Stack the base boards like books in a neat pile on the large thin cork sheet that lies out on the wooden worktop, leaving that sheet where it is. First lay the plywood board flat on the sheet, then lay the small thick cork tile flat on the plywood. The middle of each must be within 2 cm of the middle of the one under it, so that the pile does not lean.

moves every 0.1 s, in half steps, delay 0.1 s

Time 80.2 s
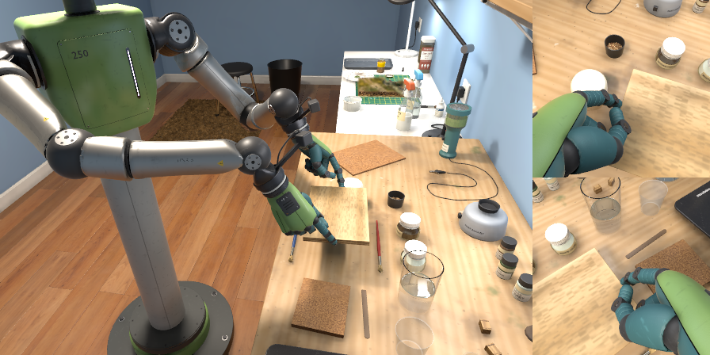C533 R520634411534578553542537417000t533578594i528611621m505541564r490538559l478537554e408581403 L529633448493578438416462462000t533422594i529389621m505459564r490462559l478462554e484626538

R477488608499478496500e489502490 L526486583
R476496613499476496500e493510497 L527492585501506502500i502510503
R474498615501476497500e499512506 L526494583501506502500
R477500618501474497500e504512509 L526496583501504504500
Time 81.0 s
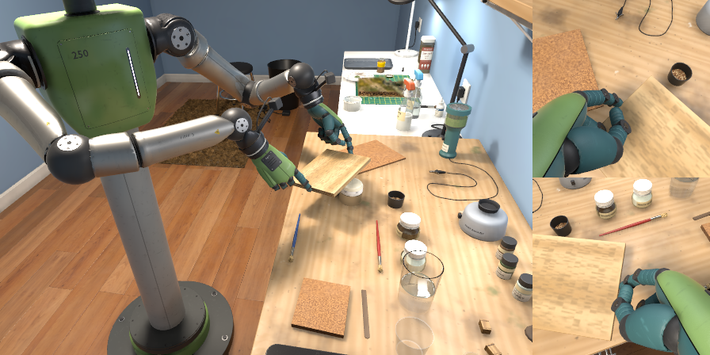C533 R509633456521578559565534432000t533578594i526604623m505541564r490538559l478537554e406584403 L542630485489579440416460462000t533422594i530388620m505459564r490462559l478462554e482617568

R485506617501476494500 L520504575499504503500
R485508617501476494500 L518506575502504503500i499515504
R487512616501476494500i506499500 L516510573502502503500
R489518605501478494500i507503499 L514516565i498515505
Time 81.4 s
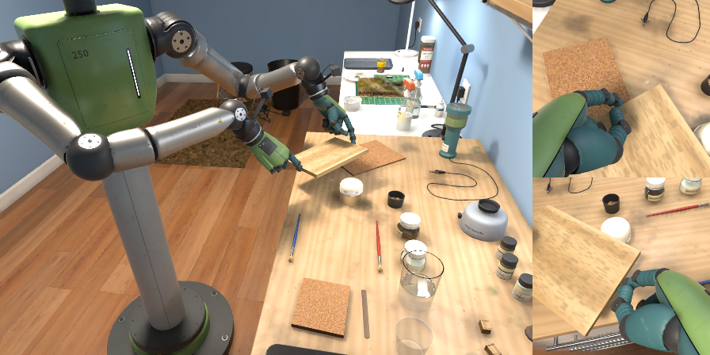C533 R505636480514578561575532442000t533578594i526598624m505541564r490538559l478537554e411588411 L547631502488580441417459462000t533422594i531389620m505459564r490462559l478462554e476615578

R491524596501480494500i507506499e514536555 L512524559499502503500i497514504
R497540564502486496500i507508498e503544546 L507542536
R501554531i506510498e490550535 L499558513
R504556509i506512497e484552530 L496562501501502502500i497512504
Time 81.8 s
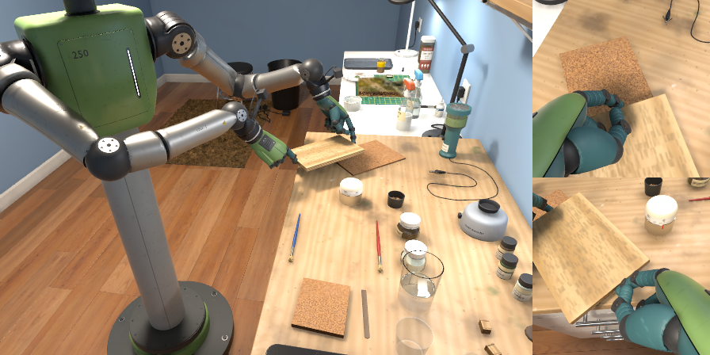C533 R503644496509577563581531451000t533578594i528597625m505541564r490538559l478537554e414595421 L550638513487580441417459462000t533422594i530391621m505459564r490462559l478462554e471615582

R503546505i506514496e485540521 L494554499i496512504
R503536505i506515495 L494542494
R504526502i506515495 L494530494
R503516505i507515494 L492522495i497515505
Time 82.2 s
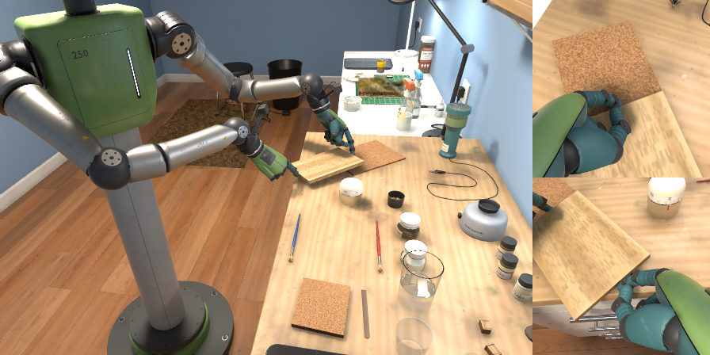C533 R503654496508577563581531451000t533578594i528604623m505541564r490538559l478537554e411603426 L550648513487580442417459462000t533422594i529388621m505459564r490462559l478462554e467618581

R505510504i507511495 L492516495
L494510494
Ri507511494 Li497519505
Ri507512494
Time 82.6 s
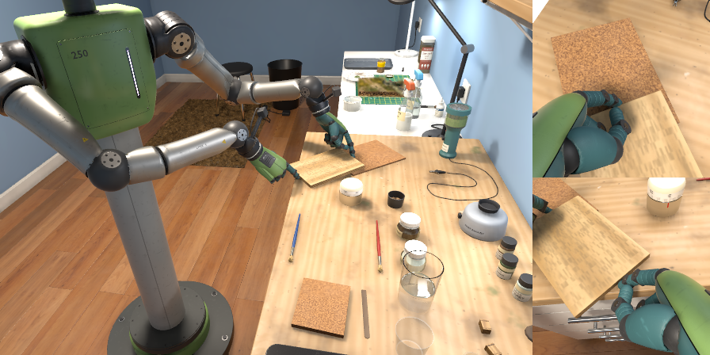C533 R503655496510577563582530450000t533578594i529606623m505541564r490538559l478537554e410605426 L550650513488580442417460462000t533422594i529387620m505459564r490462559l478462554e466619581

Ri507514493 Li497519505
R501504502 L498506497
R480500491 L519502507i497519505
R460494478i506513494 L539494520i497519505
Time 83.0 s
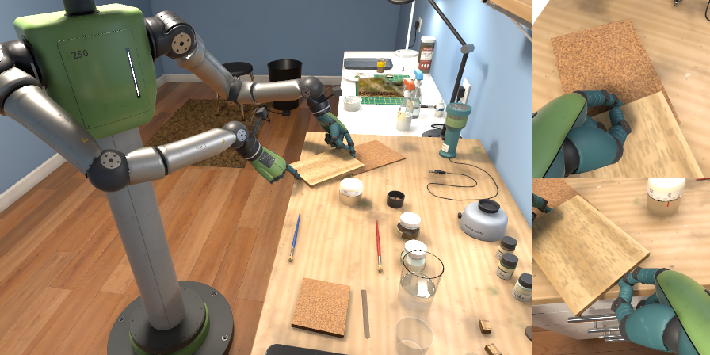C533 R502655496510577563582530450000t533578594i530611621m505541564r490538559l478537554e410605426 L551650514487580442417460462000t533422594i528391622m505459564r490462559l478462554e466619581

R460484478i503507497 L539484520i498513502
R469474482i496496503e486490464 L533472517i501495499
R485456491i494491505 L517456508i502485497
R493446497i495492504 L507444503i503483496
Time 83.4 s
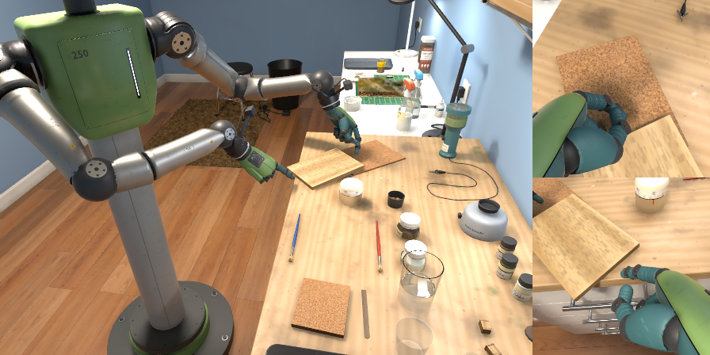C533 R495651492509577563582530451000t533578594i533619618m505541564r490538559l478537554e405605418 L558646518486580442417458463000t533422594i526404625m505459564r490462559l478462554e472616580

R497462499i497494502 L501460502
R500486500
hold
hold
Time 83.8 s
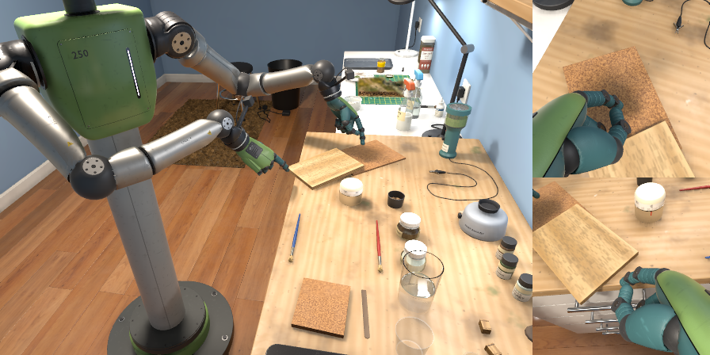C533 R494645492509577563582530452000t533578594i529610621m505541564r490538559l478537554e405603416 L559640518486580442417458463000t533422594i529390621m505459564r490462559l478462554e474614581

hold
Lt500508510i499496498m500500504r500500501
Lt496540530i497490494m500492527r500501515l501502506
Lt492580529i494485489m499462548r498481546l500497531
Lt484598506i493484488m499427543r496435553l495464550
Lt486577487m499418517r497414532l490420530
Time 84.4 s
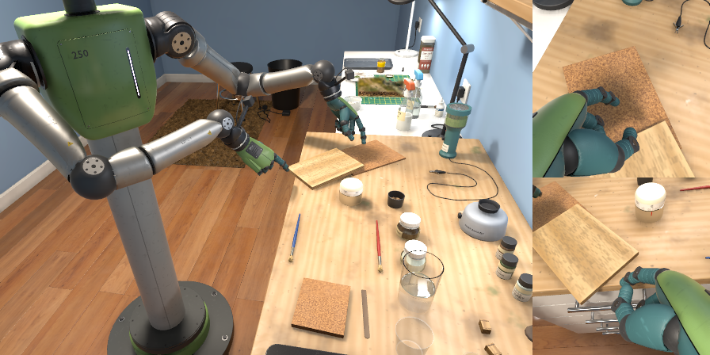C533 R494645492509577563582530452000t533578594i529610621m505541564r490538559l478537554e406603416 L559640518486580442417458463025t530457622i526381616m505453592r490464577l480465564e474614581

Lt494544481r500430505l491417499
Lt496517488m500476492l498446479
Lm500493496r501486493
Lr500491494l500495494
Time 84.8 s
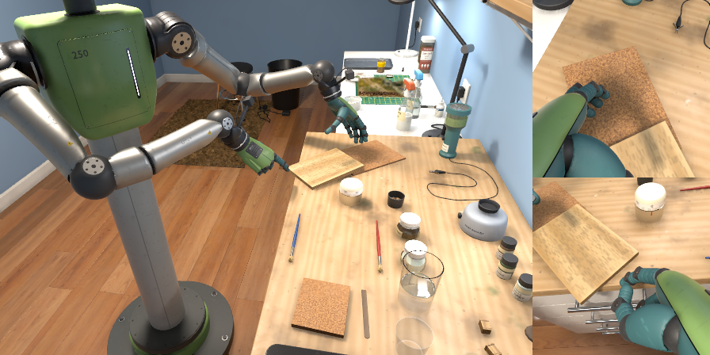C533 R494645492509577563582530452000t533578594i529610621m505541564r490538559l478537554e406603416 L559640518486580442417458463096t518535609i521371607m504372610r488378610l469381590e474614581

Ll500498497
Lt500500499
R499496498 L500498500t500497501i500503503m500502503r500502503l501501502
R497478495 L496494498500502500500t500492506i500509507m500508507r500509508l502506507
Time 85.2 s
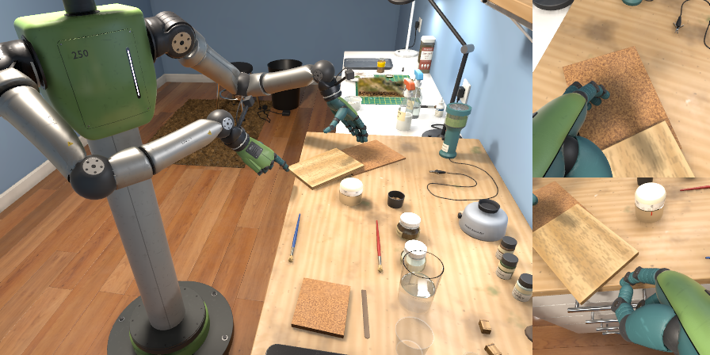C533 R494645492509577563582530452000t533578594i529610621m505541564r490538559l478537554e406603416 L559640518486580442417458463096t515536607i521371607m504370608r488369604l469375583e474614581

R493458490499502498500 L491490497501506497500t500488509i500513510m500512510r500512510l503509510
R485442477497504499500e498474471 L481490493501514494500t500489508i500513509m500513509r500513510l502509509
R476438463497506499500e489470457 L472490490502524492500t500492505i500512508m500512508r500513508l501509508
R467440450499510498500e477476450 L462490486502530489500t500495503i500511507m500512507r500513507l500510508
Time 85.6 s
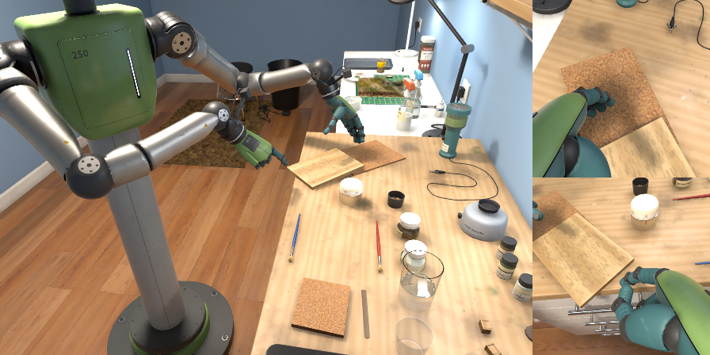C533 R493637489510577562582529450000t533578594i529610621m505541564r490538559l478537554e405599412 L556638517484581443415460467096t515526615i521383617m504381618r488381614l472383593e473613582

R461448444499510498500e467482450 L457494485502534489500t500497502i500511506m500512506r500513505l500510508
R459460441499510498500e463486450 L457498482501536487500t500497502i500512504m500512503r500511503l500510507
R461468440499510498500e459488452 L460500483501536487500t500495503i500507502m500510501l500509505
R461476440497512499500e457490456 L461500485501536487500t500492504m500505500r500505500l500504502
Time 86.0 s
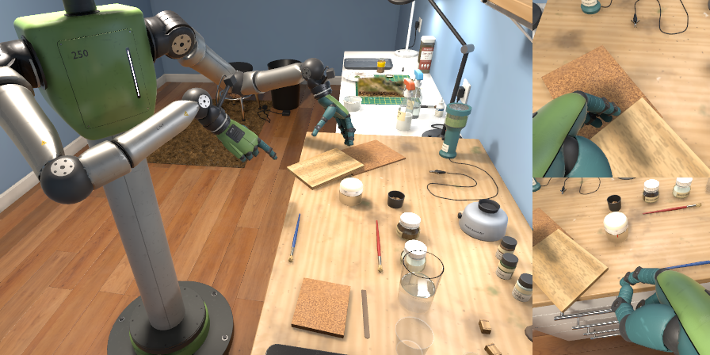C533 R485625478516578560578527444000t533578594i529610621m505541564r490538559l478537554e399595402 L548637514478583449406468489096t515520619i521396625m504396625r488397622l472395602e469613586

R463482443497510499500e456492462 L461500485501534487500t500490504i500502500m500503500l500502501
R463486443499510498500e452494462 L463502484501534487500t500488503l500497499
R461490440499510498500 L465502482502536489500t500493501i500506501m500503500l500501501
R463494440499510498500 L466504481502536489500t500495501i500501500m499500500l500497498
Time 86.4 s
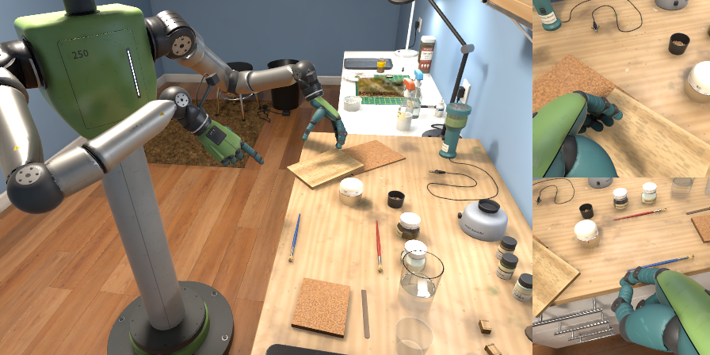C533 R477621464522579558573525437000t533578594i529610621m505541564r490538559l478537554e388593393 L539637511474586457403478514093t515509624i521401625m504402625r488402622l472399604e464613589

R463498440497512499500 L466504481501536487500l501502501
R463502443497512499500 L469504482501534487500m500499500
R463502440499510498500e440492470 L469504482501534487500i500499500l500501501
R462502439499510498500 L470504479501536487500
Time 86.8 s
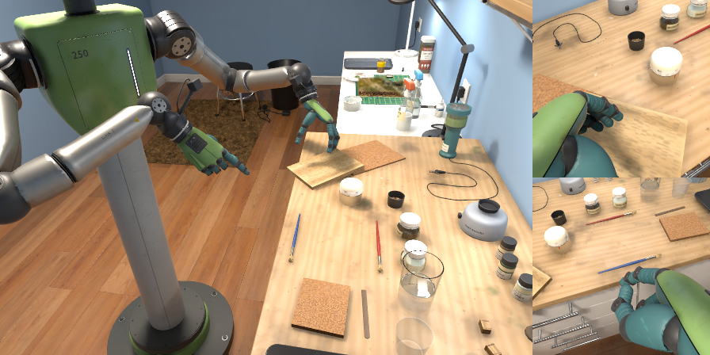C533 R469620452528579554568524430000t533578594i529610621m505541564r490538559l478537554e376594386 L532638507472590466409486539087t515504624i521403625m504402625r488402622l473401605e463612591

R462502441499510498500 L471504478501536487500
R462502441497512499500 L473506477504536488500
R463504440497512499500 L473506477504534488500
R463504440499510498500e435488485 L473506477501534487500
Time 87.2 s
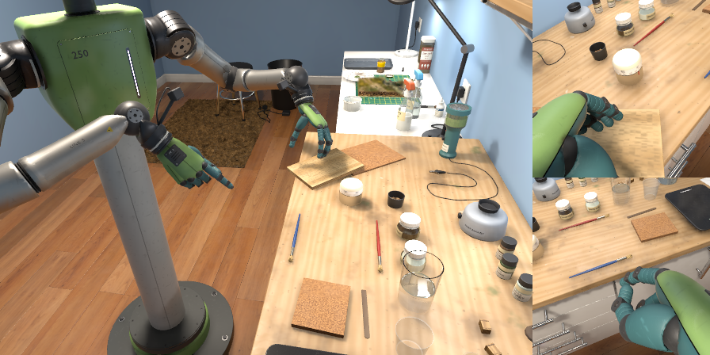C533 R460620438533579551562522425000t533578594i529610621m505541564r490538559l478537554e362592381 L525639503472593476422493562087t515504625i521402626m504402625r488402622l472401605e464610592

R463504440499510498500e434486486 L473506477501536487500
R465502442498510497500e436488489 L476506475501534487500
R463504440496512498500e435488492 L477508472501536487500
R462506439497512499500 L476510470501536487500
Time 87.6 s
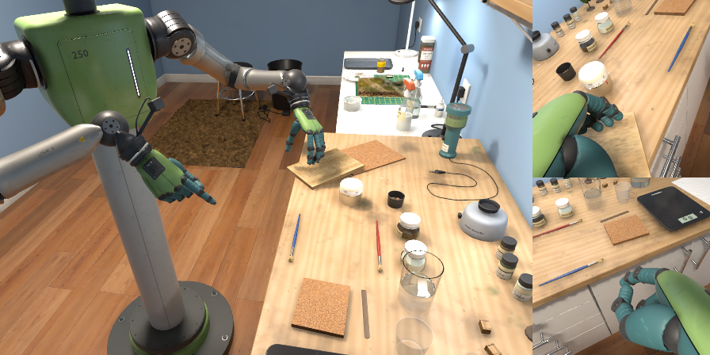C533 R453621425539580547556520420000t533578594i529610621m505541564r490538559l478537554e348590378 L520641498476596484440499580087t515504625i521402626m504402625r488402622l472401605e467608592

R465506442499510498500 L477512472502534489500
R467506445499510498500 L477514472502532489500
R470508450499510498500 L480514473502528489500
R479510464499506498500 L487520480502522492500
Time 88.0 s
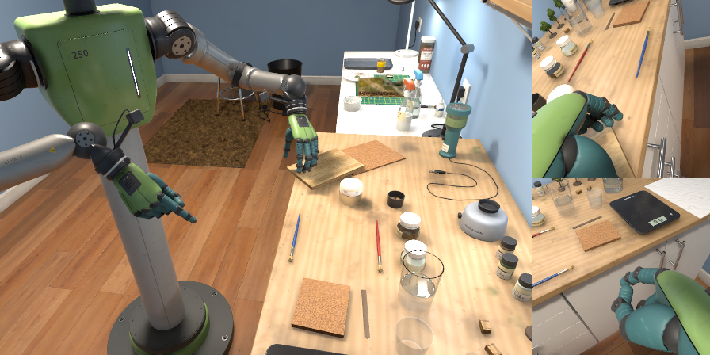C533 R445622412543580542549518415000t533578594i529610621m505541564r490538559l478537554e334587378 L515643492482598491464502593087t515504625i521402626m504402625r488402622l472401605e472606590

R485510474497504499500 L491524487499516496500
R492506484 L495518492499508498500
R497502495500502500500
hold
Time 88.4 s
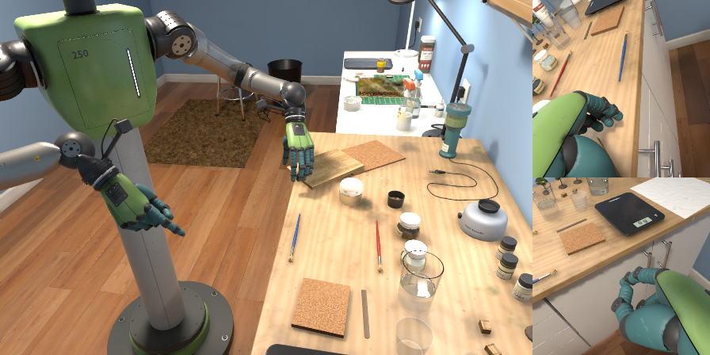C533 R441624406545580540547517413000t533578594i529610621m505541564r490538559l478537554e328587378 L513647488485599494476502597087t515504625i521402626m504402625r488402622l472401605e474606588

hold
L501510502
L501520504502498499500
L501526504
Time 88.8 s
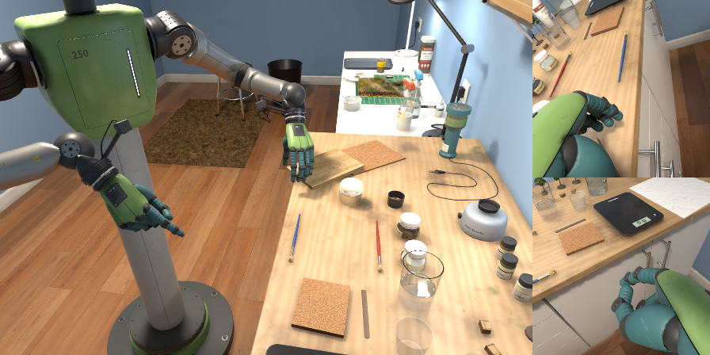C533 R441624406546580539546517413000t533578594i529610621m505541564r490538559l478537554e327587379 L513648488485599494476503597087t515504625i521402626m504402625r488402622l472401605e474607588

L501528504501498502500
L501524502
L500518500500498500500
L507510503
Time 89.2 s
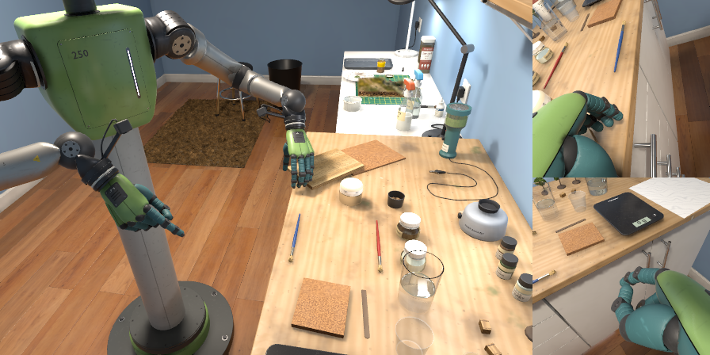C533 R441624406546580539546517413000t533578594i529610621m505541564r490538559l478537554e327587379 L513654489485599494474502597087t515504625i521402626m504402625r488402622l472401605e473608588

L514504507
L518500510
L518500510
L522500512
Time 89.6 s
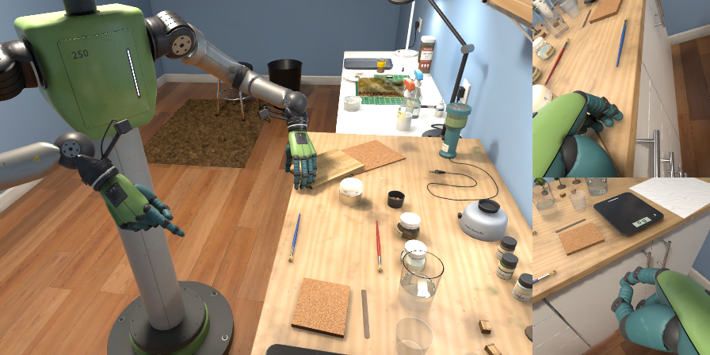C533 R441624406546580539546517413000t533578594i529610621m505541564r490538559l478537554e327587379 L515655490485599494474502597087t516504625i521402626m504402625r488402622l472401605e473608588

L525500512500502500500
L526500514t499501500r499500500
L527500516500504500500
L529500519500504500500
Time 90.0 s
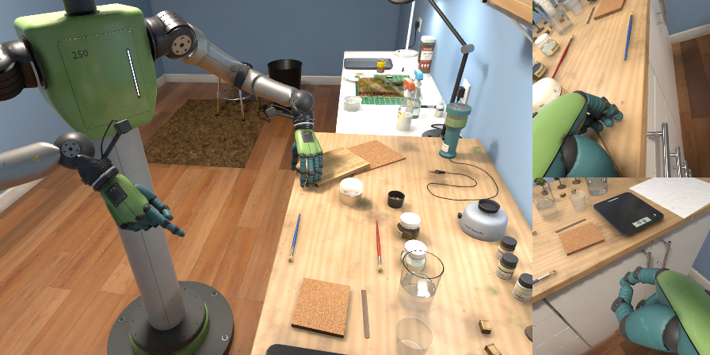C533 R441624406546580539546517413000t533578594i529610621m505541564r490538559l478537554e327587379 L520655493485599494475502597087t516504625i521402626m504402625r488401622l472401605e474607588

L529500519500504500500
L532496520500506500500
L534494523500506500500t500499500
L537494524500506500500
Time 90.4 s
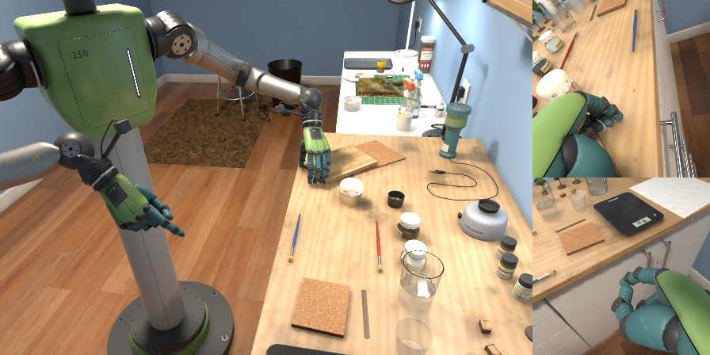C533 R441624406546580539546517413000t533578594i529610621m505541564r490538559l478537554e327587379 L527655497485599495478502598088t515505625i521402626m504402625r487401622l472401605e477606587

L539496523
L537498521502504499500
L537500521
L535500518
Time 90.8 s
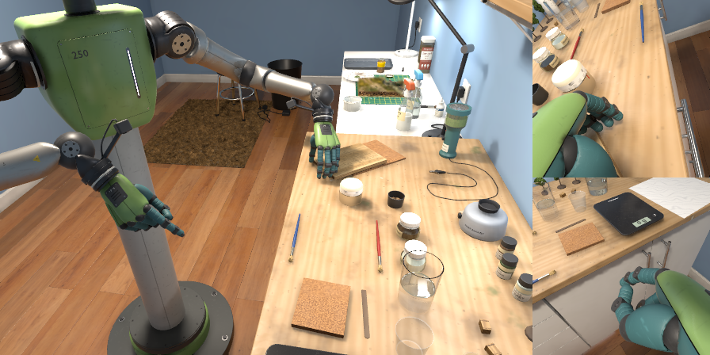C533 R441624406546580539546517413000t533578594i529610621m505541564r490538559l478537554e327587379 L535654502485599496482502598087t516504625i521402626m504402625r487401622l472401605e480604586

L533500514
L530502514t499501500
L529502515
L525500512r501500500
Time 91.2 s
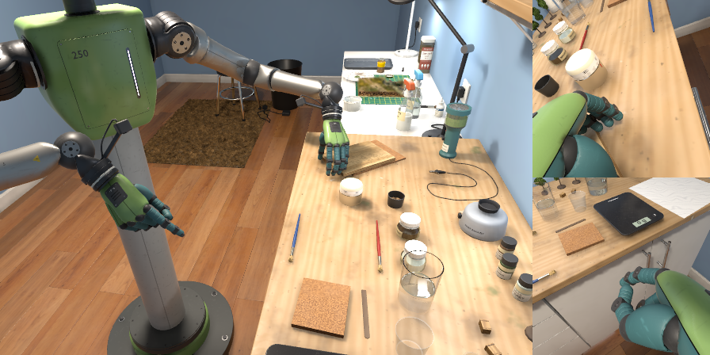C533 R441624406546580539546517413000t533578594i529610621m505541564r490538559l478537554e327587379 L542654506485599496482501598087t516504625i521402626m504402625r487401622l472401605e483603584

L524500511
L521500510
L520500509
L517500508r499500500
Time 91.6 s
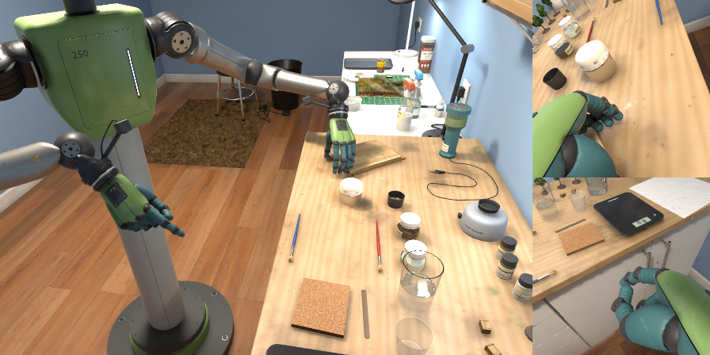C533 R441624406546580539546517413000t533578594i529610621m505541564r490538559l478537554e327587379 L547654508485599496482501598088t515505625i521402626m504402625r488401621l472401605e485602582

L514500507
hold
L503500501
hold
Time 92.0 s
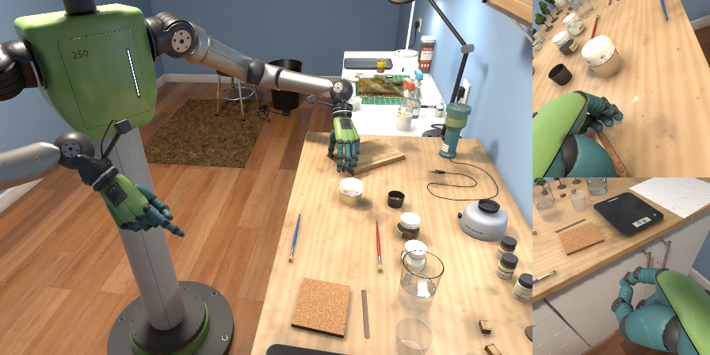C533 R441624406546580539546517413000t533578594i529610621m505541564r490538559l478537554e327587379 L550654510485599496482501598088t515505625i521402626m504402625r488401621l472401605e486602581

hold
L492498495
L483494492t500500499e495494510
L480482491e495490515
L484468494e497486514
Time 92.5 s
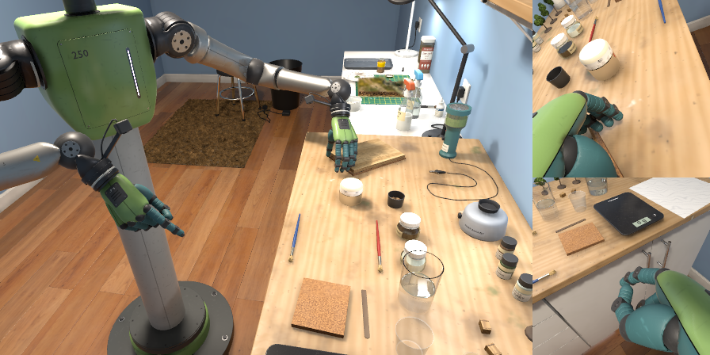C533 R441624406546580539546517413000t533578594i529610621m505541564r490538559l478537554e327587379 L548653509485599496482501598088t515504624i521402626m504402625r487401622l472401605e486602582

L490456495
L493452497
L497468499t500500501
hold
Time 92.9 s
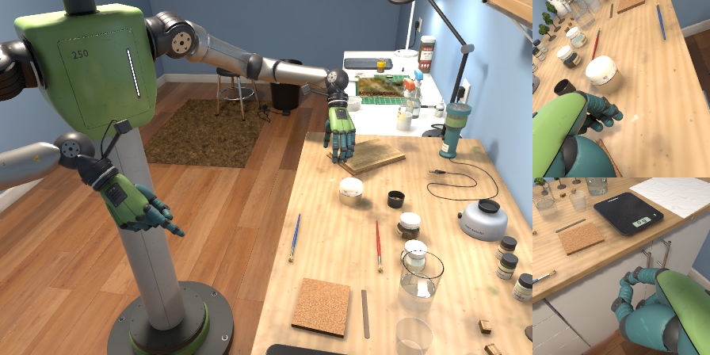C533 R441624406546580539546517413000t533578594i529610621m505541564r490538559l478537554e327587379 L546644508485599496482501598088t515505624i521402626m504402625r487401622l472401605e486598585

hold
hold
L501480497t500503500i500496500m500496500r500497500l500497499
L498462489500498500500t500509498i500491498m500491500r500491500l500493496
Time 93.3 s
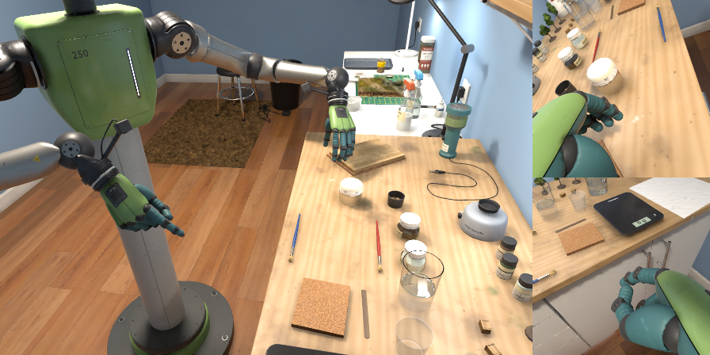C533 R441624406546580539546517413000t533578594i529610621m505541564r490538559l478537554e327587379 L546643508485599496482501598088t515505625i521402626m504402625r487401622l472401605e486598585

L492460462500492500500t500514495i500487495m500486497r500486496l500490493
L486472435498484501500t500513494i500489494m500486495r500487495
L483480411498480501500t500509495i500491495m500491495r500491495
L480486403500478500500i500493495l500495497
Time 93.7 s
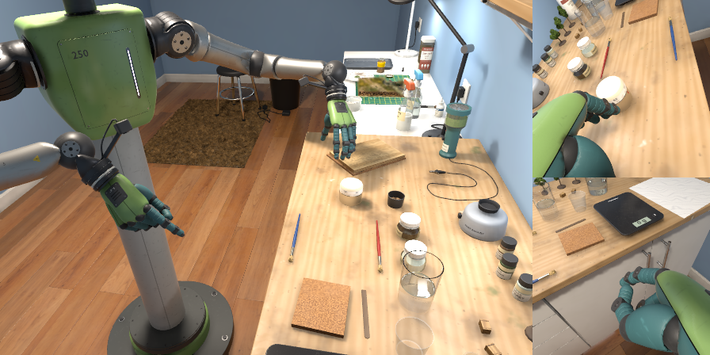C533 R441624406546580539546517413000t533578594i529610621m505541564r490538559l478537554e327587379 L544636497485599494474502597096t515519620i521391623m504387622r487387618l473394601e488595584

L478490397500476500500t502502498
L478494397498476501500t501501499
L479498394497478499500l499497497
L480498396497478499500t501500500l499497498
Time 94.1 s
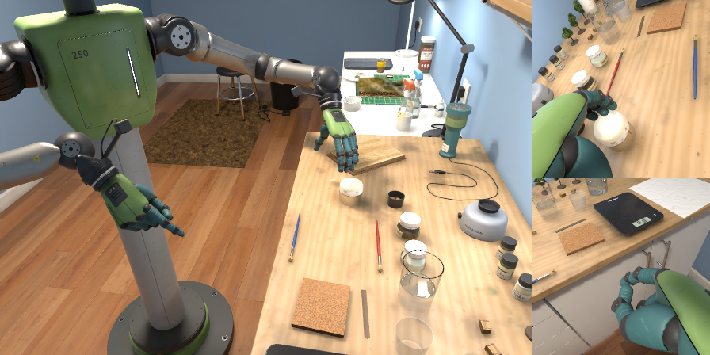C533 R441624406545580539546517413000t533578594i529610621m505541564r490538559l478537554e328587379 L539634475485599492458501591096t516522618i521386619m504385620r487384616l473390598e495596576

L479498394498476501500t500500501
L480500396500478500500t499500500
L479500394499478498500
L481500398499478498500
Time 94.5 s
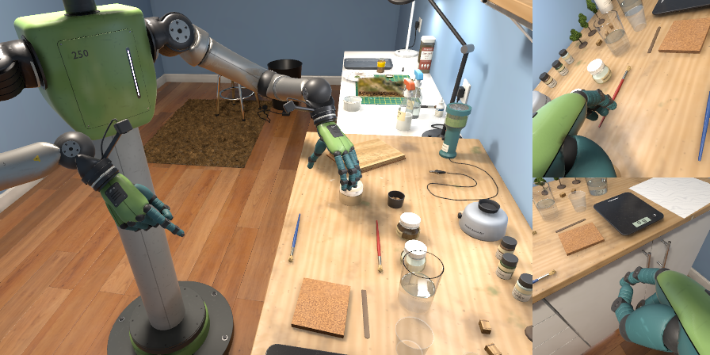C533 R441624406545580539546517413000t533578594i529610621m505541564r490538559l478537554e328587378 L535634452487599489443502582096t516522618i521385618m504385620r487384616l472387596e499606557

L481502398499478498500
L482504395498478501500
L481506398498478501500
L480506396499478498500
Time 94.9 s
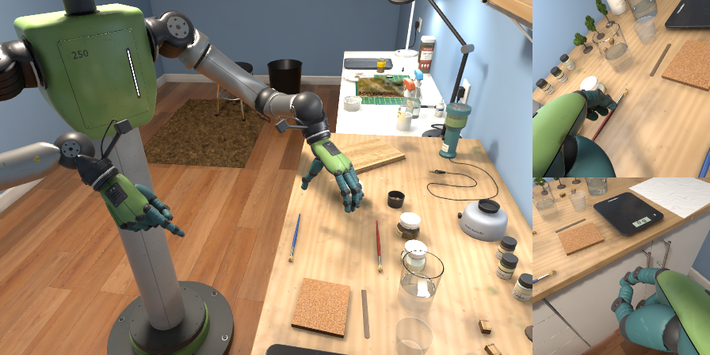C533 R441624406545580539546517413000t533578594i529610621m505541564r490538559l478537554e328587378 L531634429489598486430502572096t515521618i521385618m504385620r487384616l472387596e498613535

L481508393499478498500
L482510395499478498500
L484512398500478500500
L483514397500478500500
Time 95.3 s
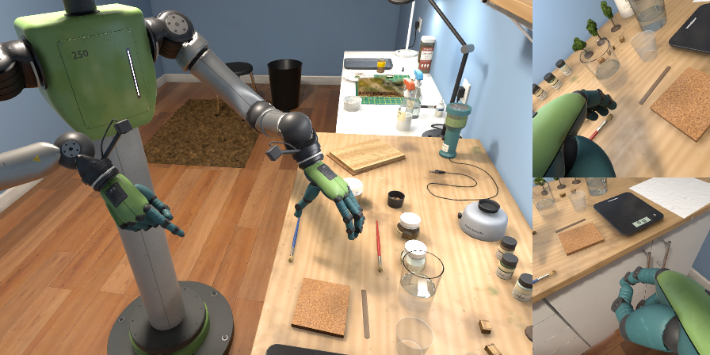C533 R441624406545580539546517413000t533578594i529610621m505541564r490538559l478537554e328587378 L527636406491598484419503559096t515521618i521385618m504385620r487384616l472387596e493615511

L484518398499478498500
L485520400497478499500
L487524406498480501500
L488528419500484500500
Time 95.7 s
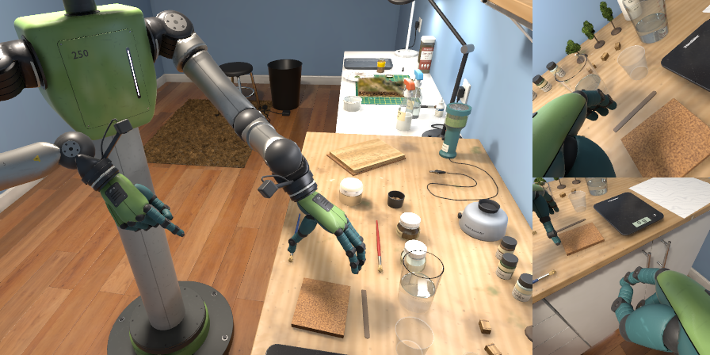C533 R441624406545580539546517413000t533578594i529610621m505541564r490538559l478537554e328587378 L523640384494598482411502545096t515521618i521385618m504385620r487384616l472387596e485611488

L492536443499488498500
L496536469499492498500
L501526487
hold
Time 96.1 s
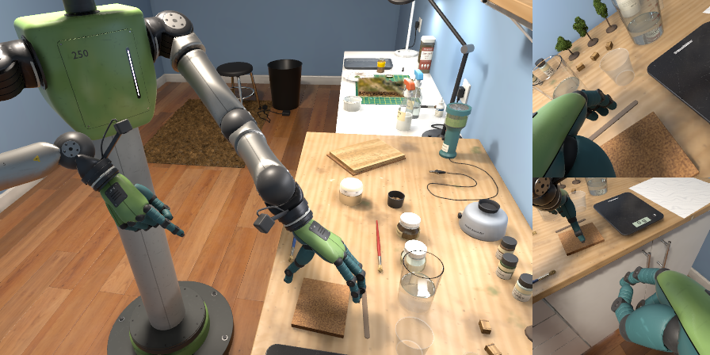C533 R441624406545580539546517413000t533578594i529610621m505541564r490538559l478537554e327587379 L522647373495598482408503538096t515521618i521385618m504385620r487384616l472387596e478605475

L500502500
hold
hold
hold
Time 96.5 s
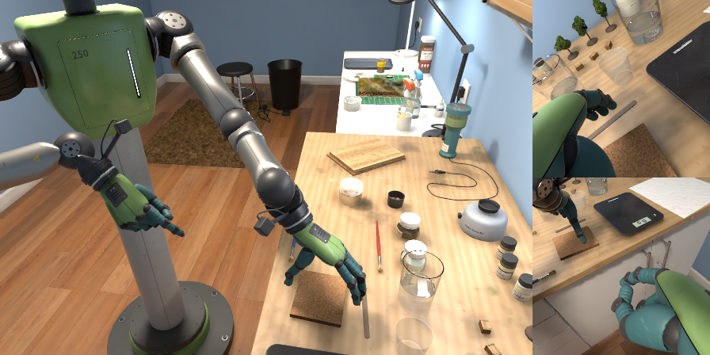C533 R441624406546580539546517413000t533578594i529610621m505541564r490538559l478537554e327587379 L522647373496598481408503538096t515521618i521385618m504385620r487384616l472387596e478605474

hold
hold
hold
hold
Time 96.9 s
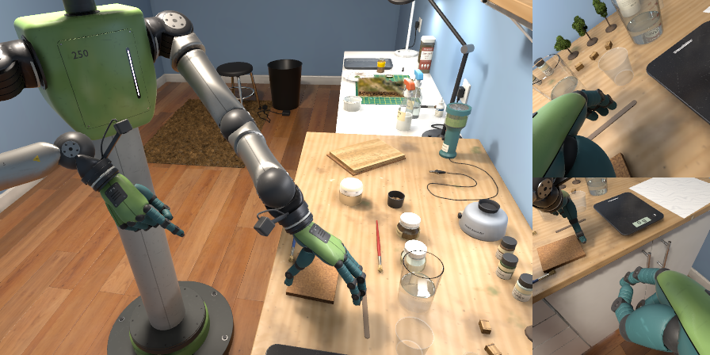C533 R441624406546580539546517413000t533578594i529610621m505541564r490538559l478537554e327587379 L522647373496598481408503538096t515521618i521385618m504385620r487384616l472387596e478605474

L499494510506498498500
L498488518512494497500
L498488523516492495500
L496496527520492494500
